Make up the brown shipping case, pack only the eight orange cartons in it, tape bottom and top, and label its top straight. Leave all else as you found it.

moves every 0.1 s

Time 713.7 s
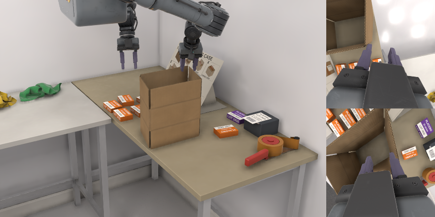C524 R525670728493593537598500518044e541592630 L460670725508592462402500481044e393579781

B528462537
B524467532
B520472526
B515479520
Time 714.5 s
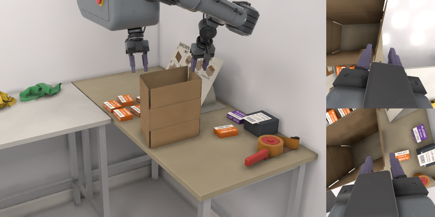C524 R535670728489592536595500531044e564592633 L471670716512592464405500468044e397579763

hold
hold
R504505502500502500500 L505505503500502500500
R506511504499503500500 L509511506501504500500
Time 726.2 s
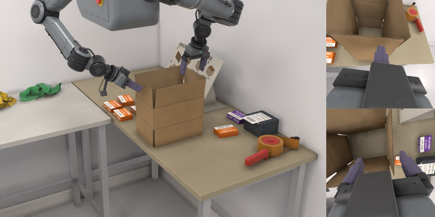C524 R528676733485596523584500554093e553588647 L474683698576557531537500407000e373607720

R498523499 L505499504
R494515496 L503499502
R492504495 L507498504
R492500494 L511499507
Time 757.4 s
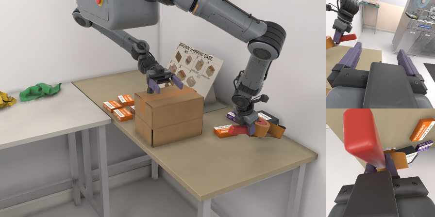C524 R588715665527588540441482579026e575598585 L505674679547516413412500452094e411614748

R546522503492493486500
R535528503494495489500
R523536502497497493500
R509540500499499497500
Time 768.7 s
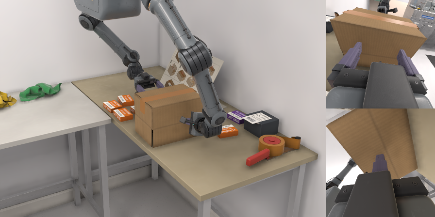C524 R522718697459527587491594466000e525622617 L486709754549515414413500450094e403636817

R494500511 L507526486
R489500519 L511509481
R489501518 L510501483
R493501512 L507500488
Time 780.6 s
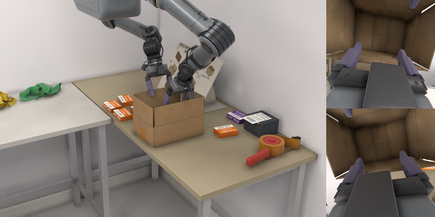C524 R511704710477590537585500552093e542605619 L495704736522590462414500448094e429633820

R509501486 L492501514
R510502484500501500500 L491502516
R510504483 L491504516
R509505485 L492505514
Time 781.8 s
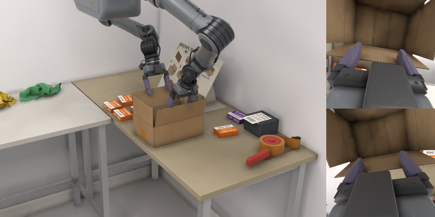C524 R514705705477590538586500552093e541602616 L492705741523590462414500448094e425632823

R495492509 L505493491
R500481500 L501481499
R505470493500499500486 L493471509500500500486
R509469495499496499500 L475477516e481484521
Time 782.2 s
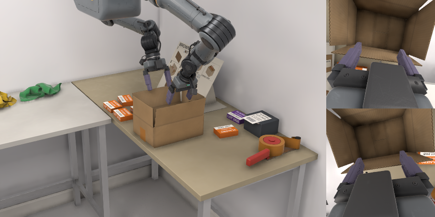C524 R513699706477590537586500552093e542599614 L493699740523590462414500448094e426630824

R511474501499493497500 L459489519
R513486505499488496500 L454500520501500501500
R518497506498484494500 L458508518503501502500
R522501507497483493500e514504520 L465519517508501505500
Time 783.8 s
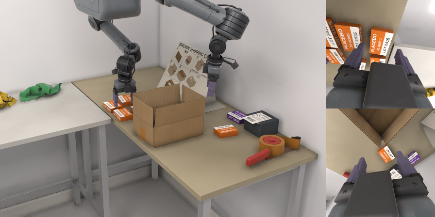C524 R548692716491599508505492600079e558598643 L448729762493599512412500452080e414636818

R523502507498483494500
R522502507498483494500
R521504507498483493500
R521508506498485493500
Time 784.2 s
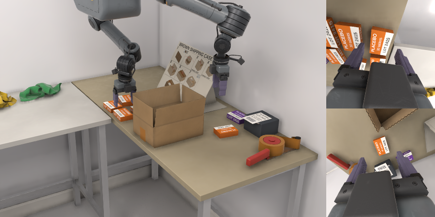C524 R559693720500600503474497597079e559598649 L448729762493599512412500452080e414636818

R519515507498488495500
R517530506499493497500e499508517
R515544506
R513550505
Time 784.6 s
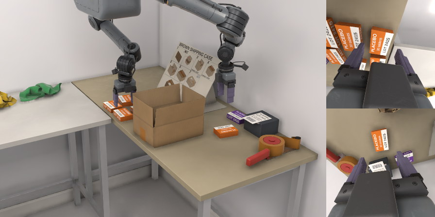C524 R568706723505600502463500593079e559601657 L448729762493599512412500452080e414636818

R511548504
R507530503
R502510501
hold
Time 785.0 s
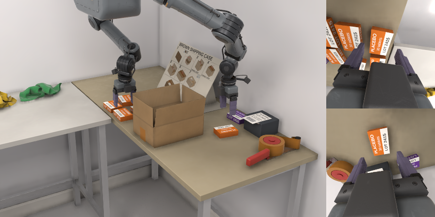C524 R571719724505600502463500593079e556608663 L448729762493599512412500452080e414636818

hold
R500500500
hold
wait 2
R501500500
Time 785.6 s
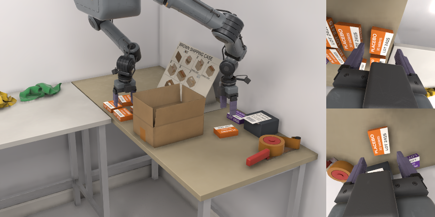C524 R571719724505600502463500593079e556608662 L448729762493599512412500452080e414636818

hold
hold
hold
R499519500
R499538500
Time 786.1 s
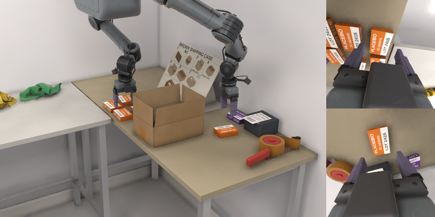C524 R571722724505600502463500593079e555609664 L448729762493599512412500452080e414636818

R498544501
R500541501
R500532500
R499522500
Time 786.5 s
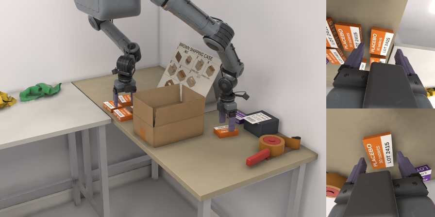C524 R571740724505600502463500593079e549618673 L448729762493599512412500452080e414636818

R500517500
R501516500
R500510500
hold
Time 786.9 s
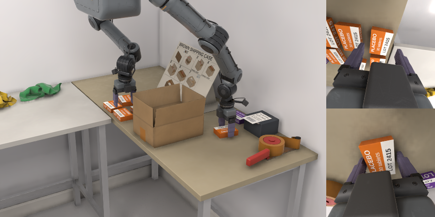C524 R571747725505600502463500593079e545622678 L448729762493599512412500452080e414636818

hold
R500500500500500500497
R500500500500499500496
hold
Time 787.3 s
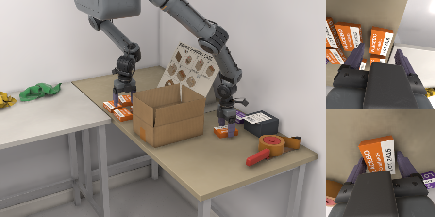C524 R571747725505600502463500593079e545622678 L448729762493599512412500452080e414636818

hold
hold
R500500500500501500497
hold
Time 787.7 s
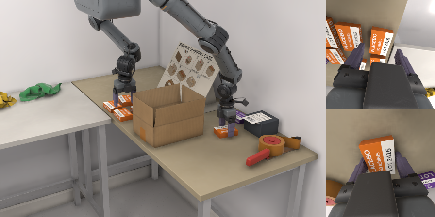C524 R571747725505600502463500593072e545622677 L448729762493599512412500452080e414636818

R499500500500500500497
hold
R500500500500500500497
hold
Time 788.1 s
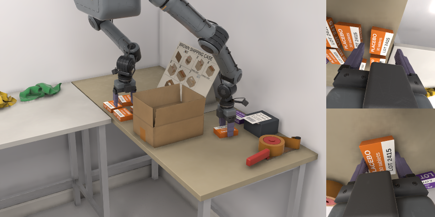C524 R571747725505600502463500593066e545622677 L448729762493599512412500452080e414636818

R500500500500500500497
hold
hold
R500496500
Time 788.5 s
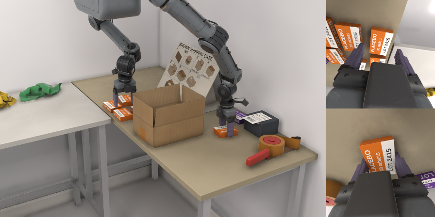C524 R571747725505600502463500593065e545622677 L448729762493599512412500452080e414636818

R500477500
R501458500
R501453500500503500500
R497460501501507501500
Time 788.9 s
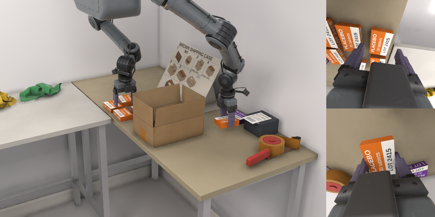C524 R571732724505600502465500594065e552614668 L448729762493599512412500452080e414636818

R496471501503511501500
R498480500503515501500
R498484501504517501500e503494487
R497484502504518501500
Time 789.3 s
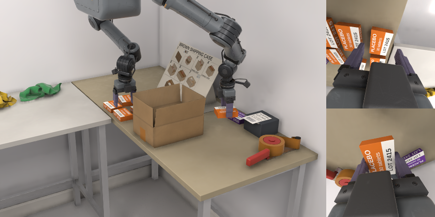C524 R569721725505600506485495599065e554610660 L448729762493599512412500452080e414636818

R497484501504518501500
R497484501504517501500
R497483500504517501500
R497483501504518501500
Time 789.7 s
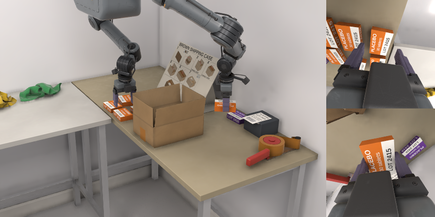C524 R568714725506599511513488599065e554609653 L448729762493599512412500452080e414636818

R497484501503518501500
R497484501503517501500
R497483501504517501500
R497483501504517501500
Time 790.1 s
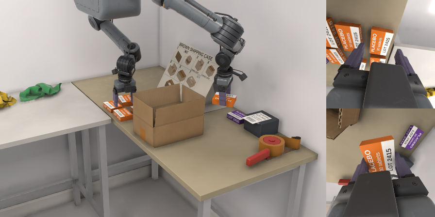C524 R567706726508599514539484590065e554608647 L448729762493599512412500452080e414636818

R497483501504517501500
R497484501504517501500
R496485501504517501500
R496485501504517501500
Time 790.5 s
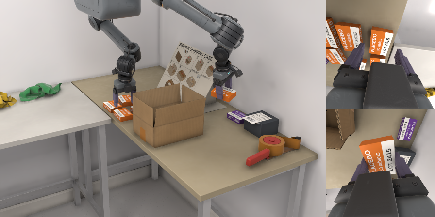C524 R565699726511598518562479576065e553607643 L448729762493599512412500452080e414636818

R495486501504518501500
R493487501503517501500
R488488501503514501500
R481488502502511500500
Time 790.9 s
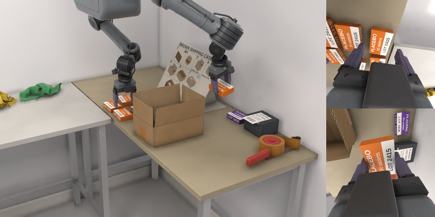C524 R562693727515597520579476556065e552607640 L448729762493599512412500452080e414636818

R468491502501506500500
R456495505e499506506
R449499504
R447500504
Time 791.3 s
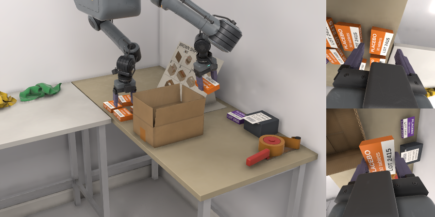C524 R547690728516597520582475552065e551610642 L448729762493599512412500452080e414636818

R447501504
R448500505e498514527
R448500505e504506538
R449500505e507501548
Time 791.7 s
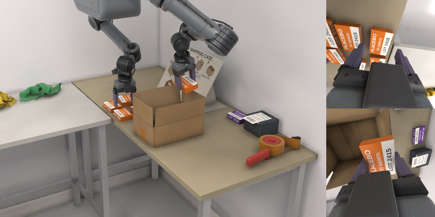C524 R520690729516597521582475552065e550616654 L448729762493599512412500452080e414636818

R448500504e505499559
R451500504e503493567
R471500502e501491547
R492500500
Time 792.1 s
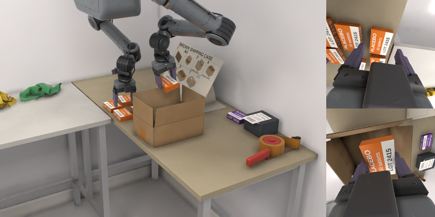C524 R501690731516596521582475552065e552614678 L448729763493599512412500452080e414636818

R500500498499501501500
R500500500
hold
R500504500499500500500
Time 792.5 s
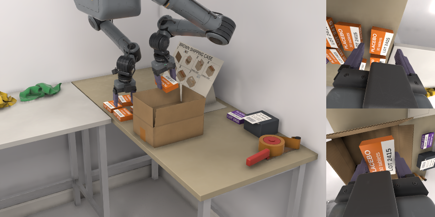C524 R501690731516597520582476552065e552613678 L448729762493599512412500452080e414636818

R499521499496500502500e499502498
R499540498493500504500e497506495
R500548498492501505500e493512495
R499548498492501505500e490514498
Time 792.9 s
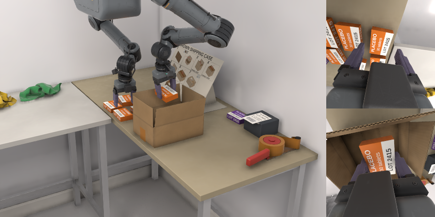C524 R501705730511599511584485553065e550617677 L448729762493599512412500452080e414636818

R498548498492500505500e488514503
R498548498492500505500e487515507
R499547498493501504500e485515510
R499545498494501503500e484514510
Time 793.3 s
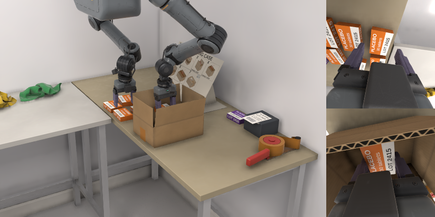C524 R500727729505600498585497553065e543623681 L448729762493599512412500452080e414636818

R499541499497500502500e485513508
R500537500e487512506
R501528499
R500518500500500500509
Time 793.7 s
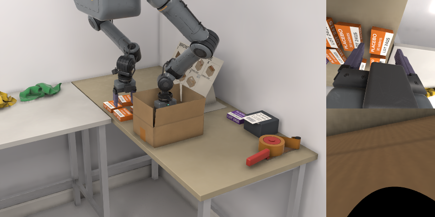C524 R500743729503600495585500553065e537629684 L448729762493599512412500452080e414636818

R500509500
hold
hold
hold
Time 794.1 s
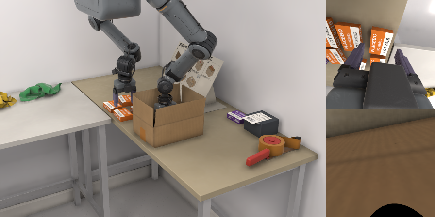C524 R500746729503600495585500553074e536630684 L448729762493599512412500452080e414636818

hold
R500496500
R500479500
R501460500
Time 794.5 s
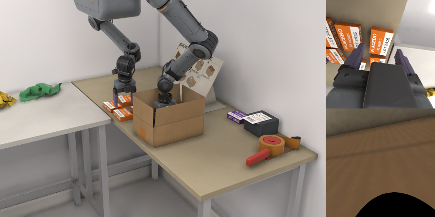C524 R500742729503600495585500553074e537629683 L448729762493599512412500452080e414636818

R502451500e519483493
R501450501501500500500e517483496
R500451502504500498500e516484493
R501450502508500495500e516484491
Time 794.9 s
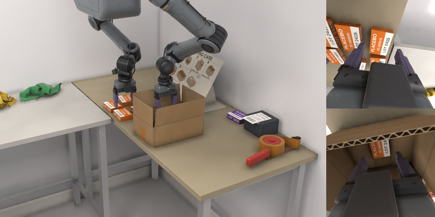C524 R500720729504600499585497553074e545621680 L448729762493599512412500452080e414636818

R502450502510499494500e514484492
R502450503511499494500e515479501
R501450504511500494500e518468517
R505453502510500494520e519458526
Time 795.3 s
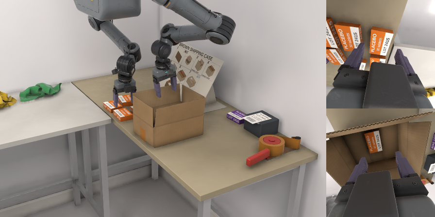C524 R501697730513598515583481552074e553611681 L448729762493599512412500452080e414636818

R521472492e522459499
R538491482e522468461
R546499478500500500500e517474440
R547500479e509476437
